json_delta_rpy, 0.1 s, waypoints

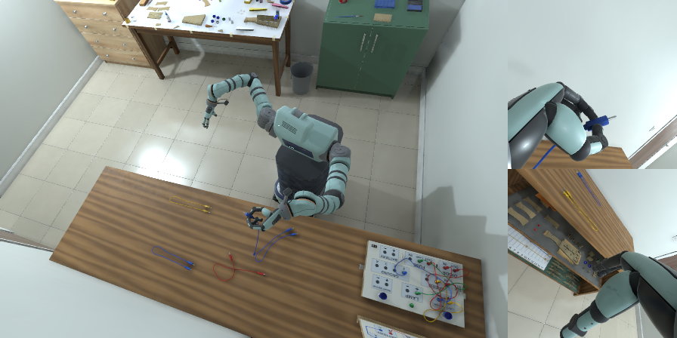R 243 -549 193, -1 -15 -99, 100 -1 -1, 81, tips 13 -10 103, 18 89 104, 3 90 105. L 693 100 578, 27 -96 -9, -96 -27 0, 3, tips 15 -26 91, 16 -44 93, 5 -38 52. Base. Camera 843 358 1446, -32 -35 -88, -55 83 -13

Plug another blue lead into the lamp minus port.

{"right": {"position": {"x": -0.2, "y": -0.6, "z": -0.3}, "rotation": {"roll": 0.1, "pitch": 0.0, "yaw": 0.0}}, "left": {"position": {"x": -0.5, "y": -1.0, "z": 0.6}, "rotation": {"roll": 0.7, "pitch": 0.1, "yaw": 0.6}, "grip": 0.00, "thumb": {"thumb_x": 2.0, "thumb_y": -13.0, "thumb_z": -6.0}, "index": {"index_x": 3.1, "index_y": 13.0, "index_z": -9.0}, "middle": {"middle_x": 0.0, "middle_y": 0.0, "middle_z": 0.1}}, "base": {"forward": -20.4, "left": 30.7, "turn_left": 0.0}}
